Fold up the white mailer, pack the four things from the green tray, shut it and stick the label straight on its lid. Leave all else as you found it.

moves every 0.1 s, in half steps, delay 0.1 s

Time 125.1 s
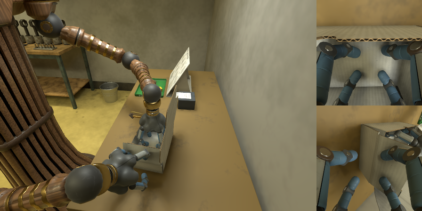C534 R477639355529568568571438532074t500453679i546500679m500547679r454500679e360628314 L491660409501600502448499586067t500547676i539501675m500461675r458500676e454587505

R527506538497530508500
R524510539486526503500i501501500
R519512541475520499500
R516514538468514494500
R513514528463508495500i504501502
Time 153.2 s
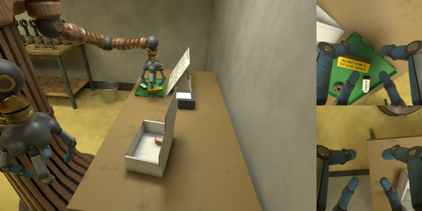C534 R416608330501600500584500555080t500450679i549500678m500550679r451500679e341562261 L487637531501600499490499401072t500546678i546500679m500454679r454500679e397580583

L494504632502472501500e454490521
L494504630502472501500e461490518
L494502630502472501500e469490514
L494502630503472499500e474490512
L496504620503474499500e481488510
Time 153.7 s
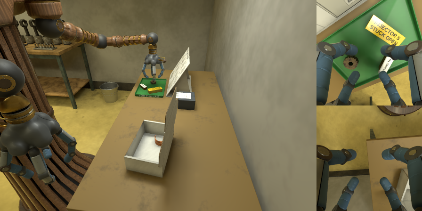C534 R416608330501600500584500555080t500450679i549500678m500550679r451500679e341562261 L485638567500600499517499401072t500546678i546500679m500454679r454500679e384577588

L496502573501484498500
L498498523
L499496497
hold
hold
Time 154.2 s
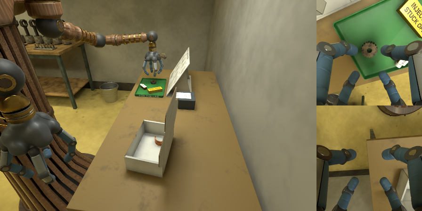C534 R416608330500600500584500555080t500450679i549500678m500550679r451500679e341562261 L485639584500600499529499404072t500546678i546500679m500454679r454500679e380576590

hold
hold
L497498497
hold
hold
hold
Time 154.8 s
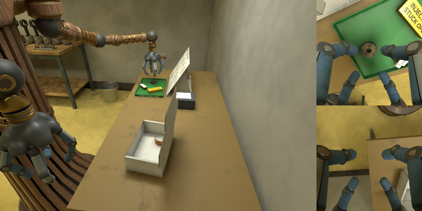C534 R416608330500600500584500555080t500450679i549500678m500550679r451500679e341562261 L485639584500600500529500404072t500546678i546500679m500454679r454500679e380576590

L496532499500490500500
L494566498500480500500
L495566496500484500500e501532485
L498544499
L498532499502498501500
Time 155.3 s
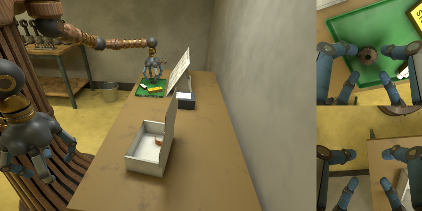C534 R416608330500600500584500555080t500450679i549500678m500550679r451500679e341562261 L484651584500600500539500408072t500546678i546500679m500454679r454500679e380582587

L497530497
L496526499501500498500
L498524499
L498514499
hold
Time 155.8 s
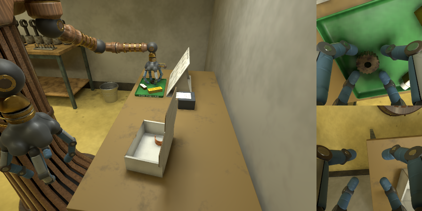C534 R416608330500600500584500555080t500450679i549500678m500550679r451500679e341562261 L484659584500600500539500408072t500546678i546500679m500454679r454500679e380586585

L498498499
hold
Lt500498500i497500500m500503500r503500500
Lt500493500i491500500m500508500r508500500
Lt500489500i488500500m500512500r512500500
Lt500489501i487500500m500512500r512500500
Lt500499500i497500499m500503499r503500499
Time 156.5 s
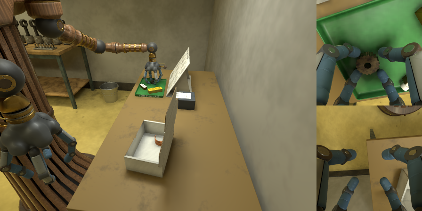C534 R416608330500600500584500555080t500450679i549500678m500550679r451500679e341562261 L484659584500600500539500408055t500537679i537500679m500463679r462500679e380586585

Lt500495498i490500496m500510496r509500496
Lt500490495i483500492m500517492r516500493
Lt500486493i478500489m500522489r521500490
hold
Lm500519491
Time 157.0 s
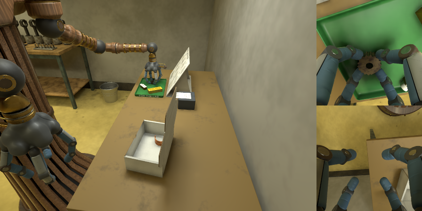C534 R416608330500600500584500555080t500450679i549500678m500550679r451500679e341562261 L484659584500600500539500408044t500532677i531501677m500469677r468500677e380586585

Lt500489495
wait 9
L498494499
L498486499
L498472499e504484508
L498454499e504476512
L498436499e506472513
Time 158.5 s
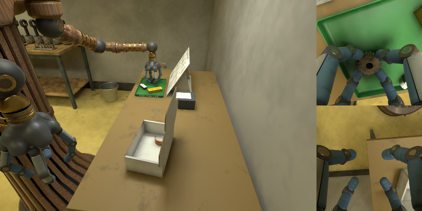C534 R416608330500600500584500555080t500450679i549500678m500550679r451500679e341562261 L484657584500600500539500408044t500532677i531501677m500469677r468500677e380585586

L497428497i481498491e506470513
L496432499e507472511
L499458497e509484505
Le508492501
L498498499
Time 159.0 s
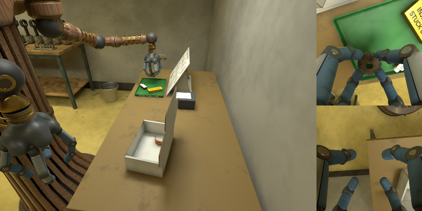C534 R416608330500600500584500555080t500450679i549500678m500550679r451500679e341562261 L484641584501600500539500408044t500532677i531500677m500469677r468500677e380578589

hold
hold
hold
L497486456500508500500
L497474411500518500500e515502495
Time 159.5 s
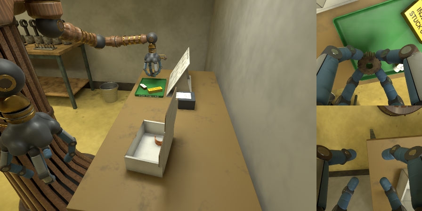C534 R416608330500600500584500555080t500450679i549500678m500550679r451500679e341562261 L484641583500600500539500408044t500532677i531500677m500469677r468500677e380578589

L498470395500522500500e521498495
L497470399498520499500e525498495
L497470399497520501500e531498492
L497470399498520499500e536498490
L497470399498520499500e540490491
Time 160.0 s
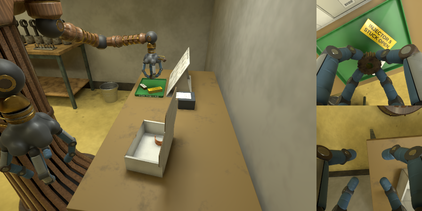C534 R416608330500600500584500555080t500450679i549500678m500550679r451500679e341562261 L485634555500600500520499402044t500532677i531500677m500469677r468500677e385578587

L497472399497522501500r520498490e547462500
L499472399497522501500e552460498
L497474399498520499500e554480486
L497478399498520499500e555494478
L497484399498520499500e560498471
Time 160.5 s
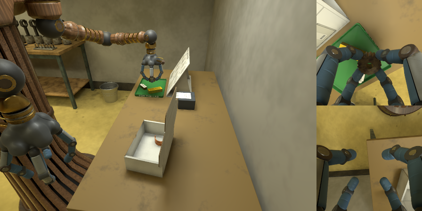C534 R416608330500600500584500555080t500450679i549500678m500550679r451500679e341562261 L485628527501600499500499400044t500532677i531500677m500469677r468500677e397572586

L499488399498520499500e561500469
L497492399497520501500e563502463
L497494399497522501500e564504460
L498496397498522499500e566504454
L498498397498520499500e565502452
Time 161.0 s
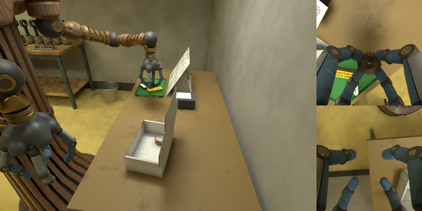C534 R416608330500600500584500555080t500450679i549500678m500550679r451500679e341562261 L485626499500600498480498402044t500532677i531500677m500469677r468500677e413572577

L498496397498520499500e564502449
L497496399498520499500e563502445
L497498399498520499500e563502440
L497498399499520497500e562500438
L497498399499520497500e561496433
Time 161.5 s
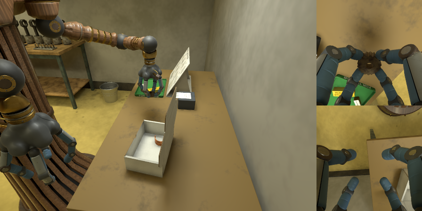C534 R416608329500600500584500555080t500450679i549500678m500550679r451500679e341562261 L485626468500600498460498409044t500532677i531500677m500469677r468500677e435572559

L497496399498520499500e558496430
L497498399496522499500e553498426
L497502399496522499500e550500423
L497504399498520499500e547500419
L496506401499520497500e544498416
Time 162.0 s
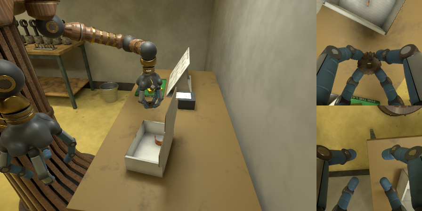C534 R416608329500600500584500555080t500450679i549500678m500550679r451500679e341562261 L486627442500600496444497417044t500532677i531500677m500469677r468500677e447571543

L498508401499520497500e539496417
L498510401496520499500e534498414
L498510401496520499500t500490496r520499490e530498413
L498512403497520497500e526498412
L498512401497522497500e523496408
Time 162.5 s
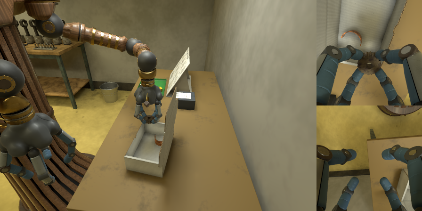C534 R416608329500600500584500555080t500450679i549500678m500550679r451500679e341562261 L486630414500600496429497430044t500532677i531500677m500469677r468500677e458570519

L498510401499522497500e518496406
L498510401499520497500e514494405
L498512401496520499500e509494405
L497510409496518499500e504494414
L497504445497512497500e501498447
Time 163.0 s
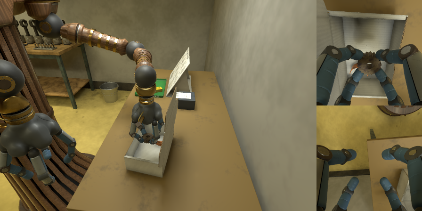C534 R416608329500600500584500555080t500450679i549500678m500550679r451500679e341562261 L486634385499600495416497446044t500532677i531500677m500469677r468500677e464568493

Le500500483
hold
hold
hold
hold
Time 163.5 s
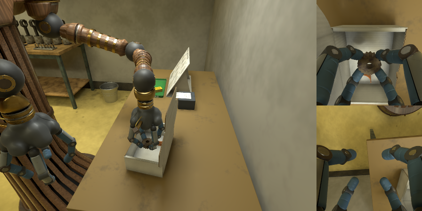C534 R416608330500600500584500555080t500450679i549500678m500550679r451500679e341562261 L486635381501600494414498448044t500532677i531500677m500469677r468500677e464568487

hold
L499496504
hold
hold
hold
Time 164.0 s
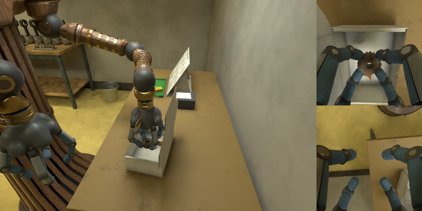C534 R416608329500600500584500555080t500450679i549500678m500550679r451500679e341562261 L486635381501600494414498448044t500532677i531500677m500469677r468500677e464568487

hold
L499524504
L497552508
L498566506e489532496
L499568504e489528494
L499566504e488530491
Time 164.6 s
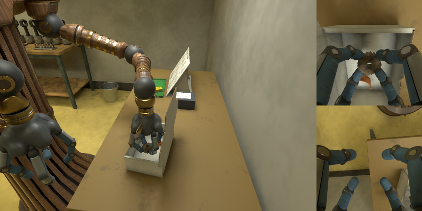C534 R416608329500600500584500555080t500450679i549500678m500550679r451500679e341562261 L486644382500600494414497448044t500532677i531500677m500469677r468500677e462573488

L497558503e490526492
L497540501
L499522502
L499508504
hold
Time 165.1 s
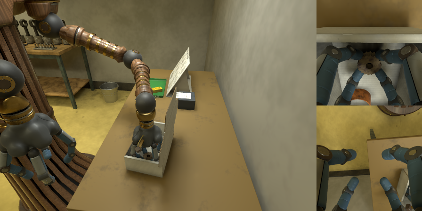C534 R416608329500600500584500555080t500450679i549500678m500550679r451500679e341562261 L486659382501600494414498448044t500532677i531500677m500469677r468500677e460579487

hold
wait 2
L499498502t500493496i485498493m500514493r516499492
Lt500498499i495499498m500505498r505500498
Lt500501500i501500500m500499500r499500500
Lt500501500i501500500m500499500r499500500
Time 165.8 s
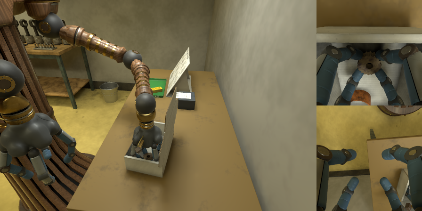C534 R416608329500600500584500555080t500450679i549500678m500550679r451500679e341562261 L486659382501600494414498448045t500533677i532500677m500468677r468500677e459579487

Lt500502500i501500500m500498500r498500500
Lt500502500i502500500m500498500r498500500
Lt500506500i506500500m500493500r494500500
Lt500509501i510500501m500490501r490500501
Lt500508501i509500501m500491501
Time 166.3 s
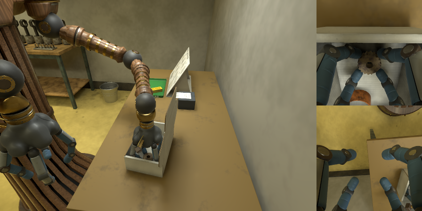C534 R416608329500600500584500555080t500450679i549500678m500550679r451500679e341562261 L486659382501600494414498448056t500538678i537500678m500463678r463500677e460579487

Lt500505501i506500501m500494501r494500501
Lr496500501
Li502500500m500498500r496500501
Lt500501500
Lm500499500r496500501
hold
Lr496499501
L497496501
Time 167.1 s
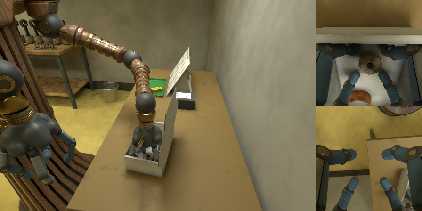C534 R416608329500600500584500555080t500450679i549500678m500550679r451500679e341562261 L486659382501600494414498448071t500545679i545500679m500455679r455500678e460579487

L497482501
L499462502
L499430502r501500500e513468500
L499406504r502501500e517456500
L499396508500498500500e518452504
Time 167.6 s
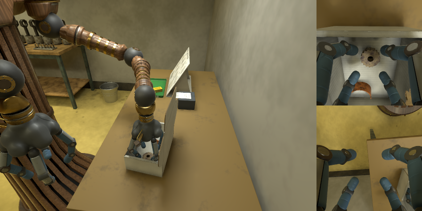C534 R416608329500600500584500555080t500450679i549500678m500550679r451500679e341562261 L486648382501600494414498448071t500546679i545500679m500455679r452499679e461576488

L498406523e515456516
L502440565501494503500e506478553
L505480608501488503500e494504592
L504500634501486503500e482518613
L502506639502486501500e474516616
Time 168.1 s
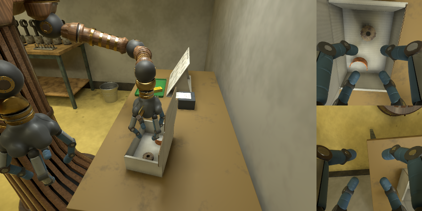C534 R416608329501600500584500555080t500450679i549500678m500550679r451500679e341562261 L486632398501600494418498443071t500546679i546500679m500455679r454500679e463568501

L502508639504486501500e468512614
L502508637503486503500e461510611
L503506636503486503500e453512609
L504506638504484501500e448508605
L504508640502484501500e443504603
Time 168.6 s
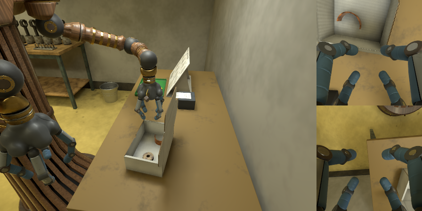C534 R416608329501600500584500555080t500450679i549500678m500550679r451500679e341562261 L487633435501600496426498433071t500546679i546500679m500455679r454500679e452572533

L504508640501486503500e438502599
L502508637503486503500e434502591
L503506636504486501500e433498582
L503504636504486501500e430494579
L503506636502486501500e429494572
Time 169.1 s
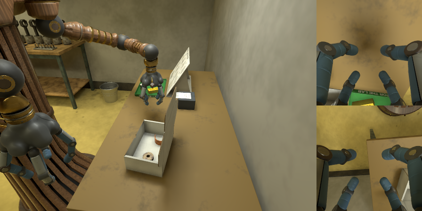C534 R416608329501600500584500555080t500450679i549500678m500550679r451500679e341562261 L488635473501600497436498423071t500546679i546500679m500455679r454500679e433573561

L503506636502486501500e426492567
L504504634504486501500e430492557
L502504633504486501500e432490552
L502506633502486501500e434490546
L504504634503486499500e436488540
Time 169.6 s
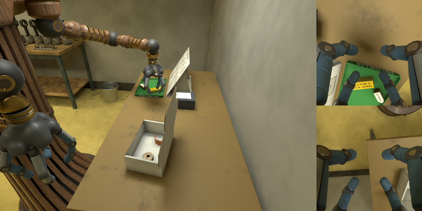C534 R416608330501600500584500555080t500450679i549500678m500550679r451500679e341562261 L488637510500600498447498415071t500546679i546500679m500455679r454500679e411571579

L504504634503486499500e441490533
L502504633502484501500e447488529
L501504624502486501500e457488523
L501502577503492499500
hold
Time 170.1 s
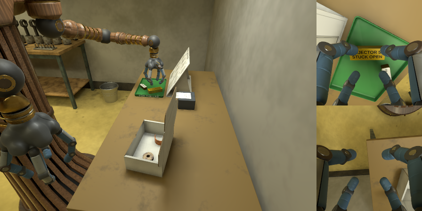C534 R416608330501600500584500555080t500450679i549500678m500550679r451500679e341562261 L489639546500600499458499409072t500546679i546500679m500455679r454500679e394568588

L499498497
hold
L497496497502500501500
hold
L498520499t500506500i506500500m500494500r494500500
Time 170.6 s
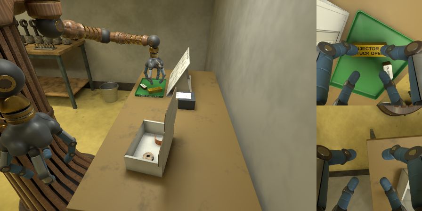C534 R416608330500600500584500555080t500450679i549500678m500550679r451500679e341562261 L489639546500600500459500409072t500546679i546500679m500455679r454500679e393568589

L498562499
L498576499e499536487
L498560499e502524490
L496540499
L496534499
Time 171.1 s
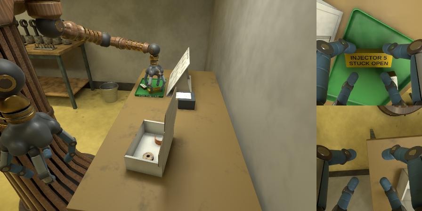C534 R416608330500600500584500555080t500450679i549500678m500550679r451500679e341562261 L489654546500600500459500409083t500551679i551500679m500449679r448500679e393574587

L498526499
L498512499
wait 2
Lt500499500i498500500m500501500r502499500
Lt500493500i493500500m500507500r508499500
Lt500489500i488500500m500512500r512500500
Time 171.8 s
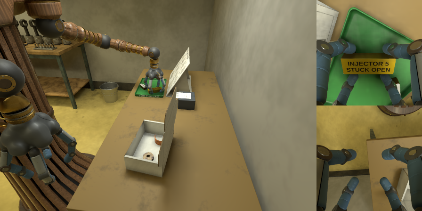C534 R416608330500600500584500555080t500450679i549500678m500550679r451500679e341562261 L489658546500600500459500409083t500551679i551500679m500449679r449500679e393577585

Lt500489500i488500500m500512500r513500500
Lt500489500i488500500m500512500r513500500
Lt500488500i488500500m500512500r512500500
Lt500498499i495499498m500505498r506501497
Lt500494496i489499494m501511494r512502493
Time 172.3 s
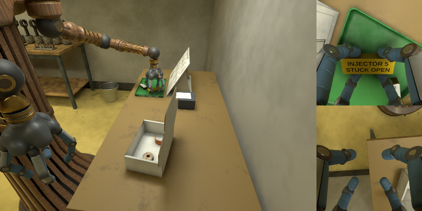C534 R416608330500600500584500555080t500450679i549500678m500550679r451500679e341562261 L489658546500600500459500409058t500538680i538501680m499461680r461499681e392577586

Lt500490494i483498491m502517491r518502490
Lt500489495i484498493m502516493
Li485497493m502514494r516503493
hold
Lr515504494
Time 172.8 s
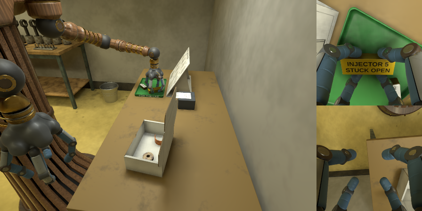C534 R416608330500600500584500555080t500450679i549500678m500550679r451500679e341562261 L489658546500600500459500409055t500538678i537502678m499463678r463498678e392577586

Li486496494m503514494r515505494
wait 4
L498496499i486495494m504513495r515506494
L498488499
L498476499
L498458499
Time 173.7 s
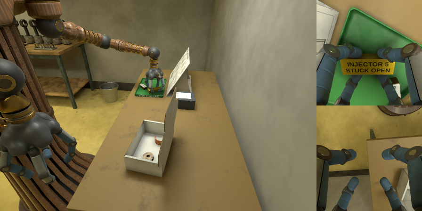C534 R416608330500600500584500555080t500450679i549500678m500550679r451500679e341562261 L489658546500600500459500409055t500538678i537502678m498463678r463499678e392577586

L498442499m505513494r515507493e507470509
L498432499e508464512
L498430499e507464511
L498454499
L499480502t500490495i486494494r515508494
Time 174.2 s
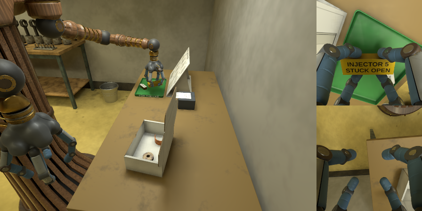C534 R416608330500600500584500555080t500450679i549500678m500550679r451500679e341562261 L489643546500600500459500409055t500538678i537502678m499463677r463499678e393569588

hold
L498498499
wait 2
Lm506513495r515509494
L497498497
hold
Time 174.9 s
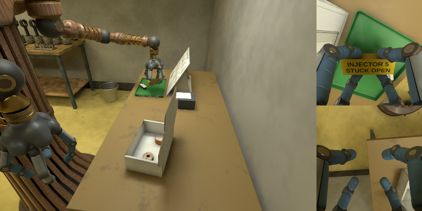C534 R416608330500600500584500555080t500450679i549500678m500550679r451500679e341562261 L489641546500600500459500409055t500538678i537501678m498464677r463499678e393568589

hold
hold
L497482456500506500500
L497468411501510498500i486493494m507513495r515510494
L499462393501512498500e552492481
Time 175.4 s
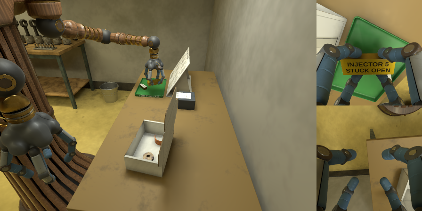C534 R416608330500600500584500555080t500450679i549500678m500550679r451500679e341562261 L489639540500600500456500410055t500538678i537501678m498463677r463500678e395568588

L498462395500512500500e557486478
L498464397500512500500e561488474
L497466399498512499500e563490468
L497470399498512499500e565494462
L498474397500512500500m508513495e567496459
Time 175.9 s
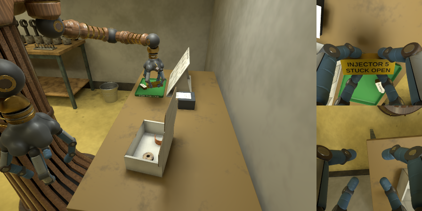C534 R416608330500600500584500555080t500450679i549500678m500550679r451500679e341562261 L489629511501600500446501416055t500538678i537501678m498464678r463500678e409566582

L497480394500514500500e569498453
L497486394498512499500e569498447
L497492394498512499500e566502443
L497494394498512499500e566504437
L497498394498512499500e566504433
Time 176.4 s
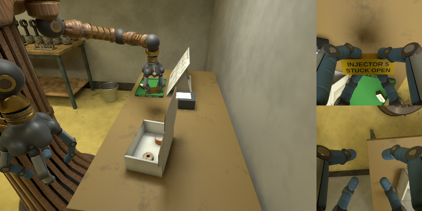C534 R416608330500600500584500555080t500450679i549500678m500550679r451500679e341562261 L489626482501600500437501423055t500538678i537501678m499464678r463500678e428565569

L499498393498512499500e566500426
L499498393500512500500i486492494m509513495
L497498394500512500500
L497500394498512499500e553500420
L498502395499512497500e550498418
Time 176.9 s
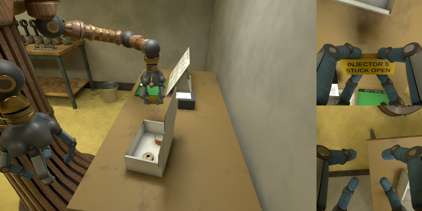C534 R416608329500600500584500555080t500450679i549500678m500550679r451500679e341562261 L490626452500600500428501430056t500538678i537501678m499463678r463500678e446565549

L498506397499512497500e545502414
L496510396498512499500e539504412
L498514397498512499500e534504408
L498516397498512499500t499489496m510513494e530504409
L497516399499512497500e526502407
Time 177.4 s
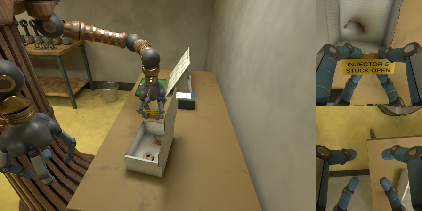C534 R416608329500600500584500555080t500450679i549500678m500550679r451500679e341562261 L490629423501600500421501439056t500538678i537501678m499463678r463500678e458565525

L497518399499512497500e521504403
L497518399498512499500e515506401
L497516405498512499500e511502408
L498508442
hold
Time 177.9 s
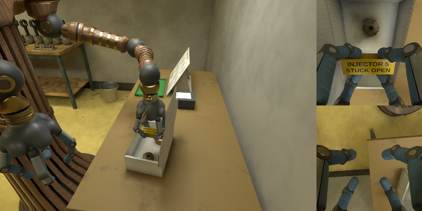C534 R416608329500600500584500555080t500450679i549500678m500550679r451500679e341562261 L490635395501600500415501448055t500538678i537501678m499464678r463500678e464566498

hold
hold
hold
hold
L499498502
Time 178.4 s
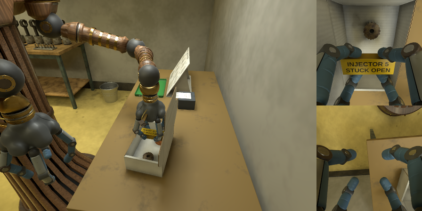C534 R416608329500600500584500555080t500450679i549500678m500550679r451500679e341562261 L490635395501600500415501448055t500538678i537501678m499464678r463500678e464566496

L500498504
hold
hold
Lt499489496i486491494
hold
L497510501
